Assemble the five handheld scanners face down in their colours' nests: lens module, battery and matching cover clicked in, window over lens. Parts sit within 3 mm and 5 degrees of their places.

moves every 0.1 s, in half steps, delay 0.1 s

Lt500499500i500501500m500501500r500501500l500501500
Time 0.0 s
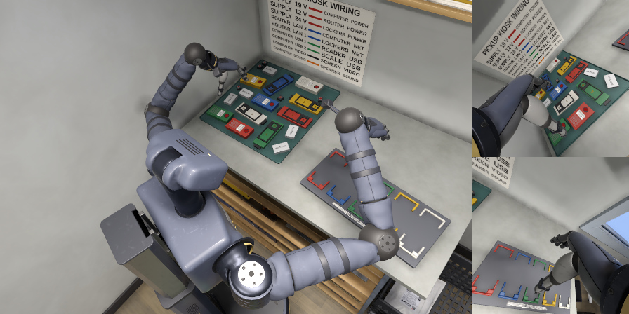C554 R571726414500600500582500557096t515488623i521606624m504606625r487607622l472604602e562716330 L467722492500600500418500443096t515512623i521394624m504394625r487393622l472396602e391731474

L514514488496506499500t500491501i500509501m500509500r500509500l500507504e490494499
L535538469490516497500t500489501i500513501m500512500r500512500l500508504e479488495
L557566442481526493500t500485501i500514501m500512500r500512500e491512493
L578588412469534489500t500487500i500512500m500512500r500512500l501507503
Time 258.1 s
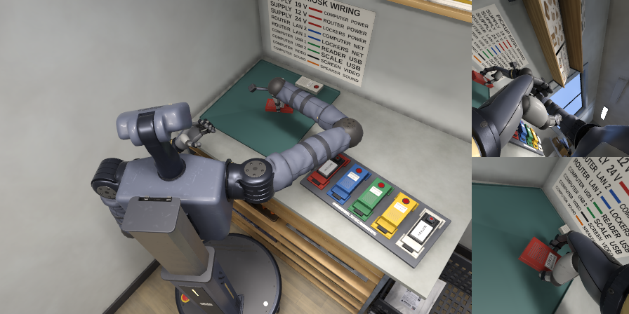C554 R514767504500600500518500598051t517514625i523581625m505580625r490543556l478542551e559717419 L442720432571462441451534420052t515486624i521420625m504420625r488419622l473417609e359792386

R616498469502464500500
R605498445502464500500t502545484i498474494
R590498422500464500500
R573500406500464500500
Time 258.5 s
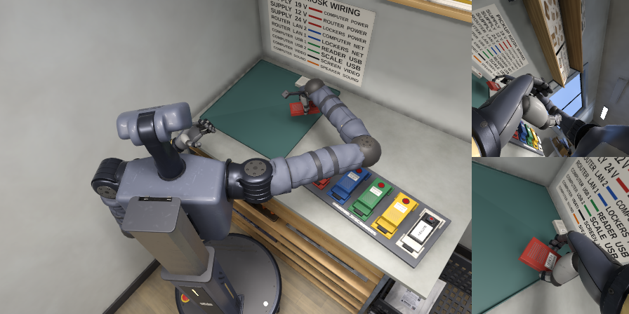C554 R538767496500600500492500600051t516514625i524581625m505581625r490543556l478542551e567716399 L442720432571462441451534420052t515486624i521420625m504420625r488419622l473417609e359792386

R554500393500464500500
R541500385500464500500
R530500381498464500500
R520500380498464500500e491478398
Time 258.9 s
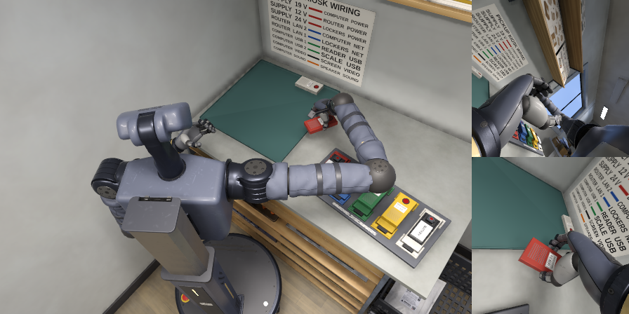C554 R550767472500600501466499594051t515514624i524580625m505581625r490543556l478542551e570712374 L442720432571462441451534420052t515486624i521420625m504420625r488419622l473417609e359792386

R514502379498464500500e482486402
R510504380498464502500t504544485i498475495m500478493
R505512387498466502500
R502520403498470502500
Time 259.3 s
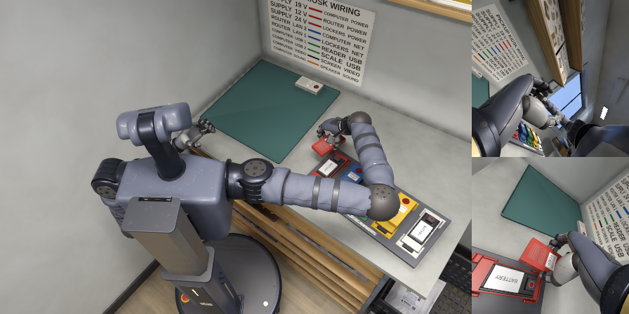C554 R553767446500600501443500582051t515514624i524580625m506581625r490543556l478542551e566708352 L442720432571462441451534420052t515486624i521420625m504420625r488419622l473417609e359792386

R502524430498478500500
R501524456498486500500
R500516476498492502500
R499508490
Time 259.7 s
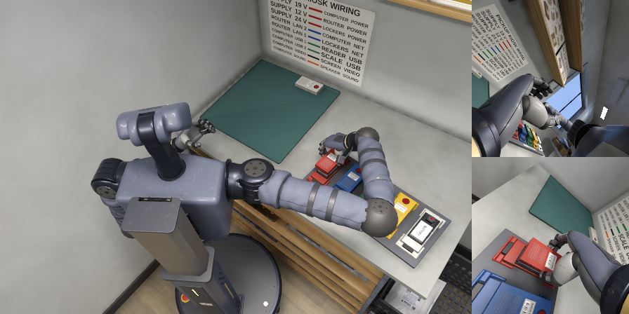C554 R553772432500600501432500573051t515514624i524580625m506581625r490543556l478542551e561706341 L442720432571462441451534420052t515486624i521420625m504420625r488419622l473417609e359792386

hold
hold
hold
R498508500
R498518500
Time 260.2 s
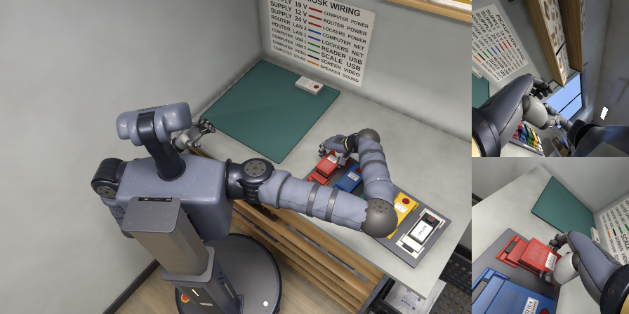C554 R553772432500600500431500573051t515514624i524580625m506581625r490543556l478542551e561706341 L442720432571462441451534420052t515486624i521420625m504420625r488419622l473417609e359792386

R498520500
R500516500
R500512502500500498500
R500510500
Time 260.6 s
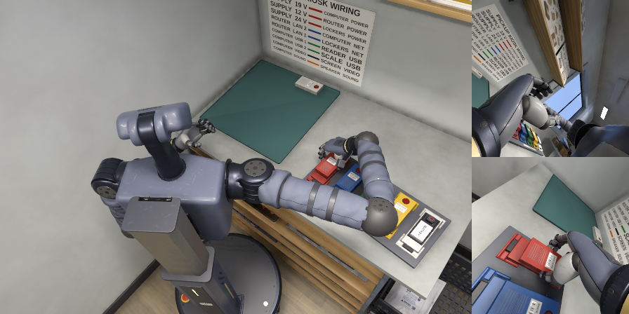C554 R553776432500600500431500573051t515514624i524580625m506581625r490543556l478542551e562706342 L442720432571462441451534420052t515486624i521420625m504420625r488419622l473417609e359792386

R498510500
R500510500
hold
R500504500
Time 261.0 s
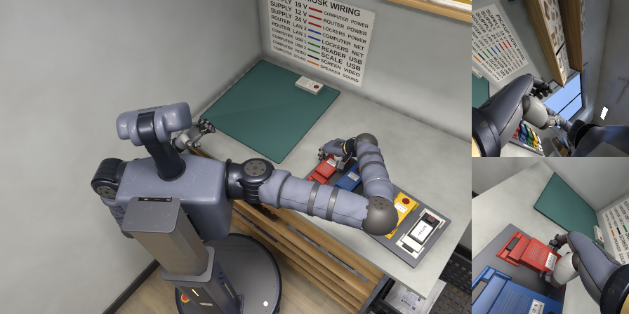C554 R553778432500600500432500573051t515514624i524580625m506580625r490543556l478542551e562706342 L442720432571462441451534420052t515486624i521420625m504420625r488419622l473417609e359792386

hold
hold
R500514500
R500522500
R500530500t505545485m499479494
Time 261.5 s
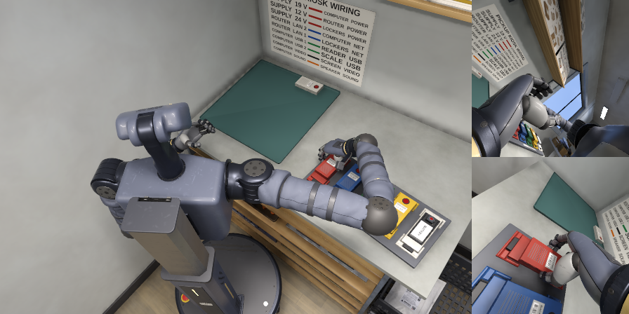C554 R553778432500600501432500573051t515513624i524580625m506580625r490543556l478542551e562706342 L442720431571462441451534420052t515486624i521420625m504420625r488419622l473417609e359792386

R502538500t505547484m499478494
R502538498
hold
hold
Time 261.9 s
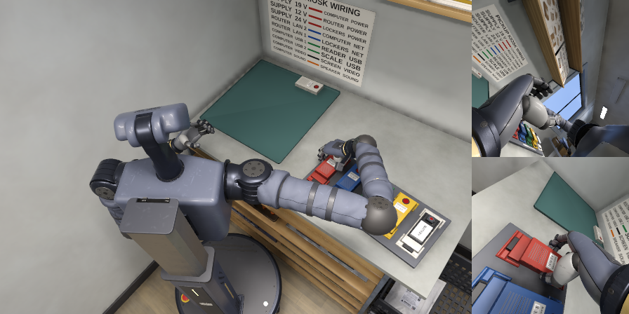C554 R553779432501600501432500573051t514512624i524578625m506578624r490543556l478542551e562706343 L441720431571462441451534420052t515486624i521420625m504420625r488419622l473417609e359792385

R502532498t503538490i498482497m500484496
R502516498496500501500t501513499i499494500m500494500
R502502498t500499500i500501500m500501500
R502498498t500498500i500502500m500502500
R502498498t500497500i500503500m500503500
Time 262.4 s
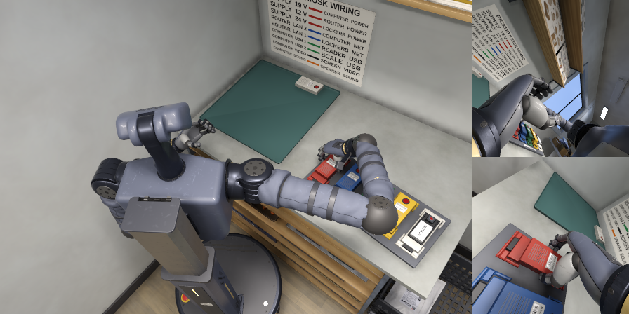C554 R553779432500600500432500573056t515510624i524580625m506580624r490543556l478542551e562706343 L442720432571462441451534420052t515486624i521420625m504420625r488419622l473417609e359792386

Rt500497500i500504500m500503500
R500498498t500493500i500508500m500509501r500498504l501498502
Rt500496500i500506500r500499504l500499503
R500498500t501499500i500502500m500504501r500498507l501498506
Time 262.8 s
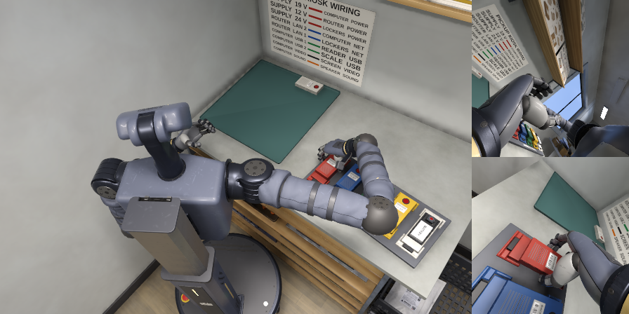C554 R553779432500600500432501573068t514504624i524587625m506588625r490541559l479540553e562706342 L442720432571462441451534420052t515486624i521420625m504420625r488419622l473417609e359792386

Rt501502500m500498500
R500500502i500499500r500500504l500500503
Rt500502500r500500502l500500502
Rr500500502l500500502
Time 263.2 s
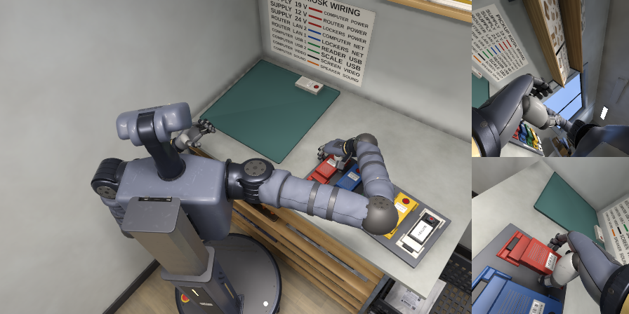C554 R553779432500600500432501573066t515506624i524587625m506587625r490541564l478540558e562706343 L442720432571462441451534420052t515486624i521420625m504420625r488419622l473417609e359792386

R500496500
R500474502r500500502e497506491
R499454506500502500500m500501500
R499446520500508500500
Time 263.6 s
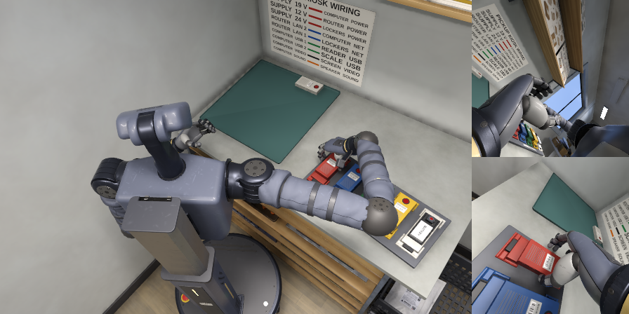C554 R553773432500600500432500574065t515507624i524587625m506587625r490541566l479540559e562707341 L442720432571462441451534420052t515486624i521420625m504420625r488419622l473417609e359792385

R496452540500514500500
R496472568500524500500
R497492590500532500500
R495500604500538500500
